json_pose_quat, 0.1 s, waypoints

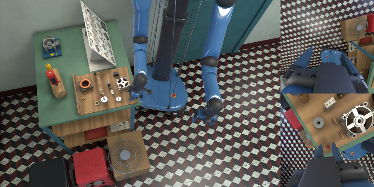R 455 -209 45, 2 -23 -97, -100 -10 0, 31. L 594 231 142, 0 0 -100, 0 -100 0, 94. Base. Camera 1103 -108 1356, -46 -3 -89, -15 99 4
{"right": {"position": [0.455, -0.209, 0.045], "rotation": [0.079, 0.735, -0.668, 0.084], "gripper": 0.031}, "left": {"position": [0.594, 0.231, 0.142], "rotation": [0.000, -1.000, 0.000, 0.000], "gripper": 0.094}, "base": [0.000, 0.000, 0.000]}

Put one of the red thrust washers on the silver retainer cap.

{"right": {"position": [0.455, -0.209, 0.024], "rotation": [0.076, 0.735, -0.668, 0.087]}}
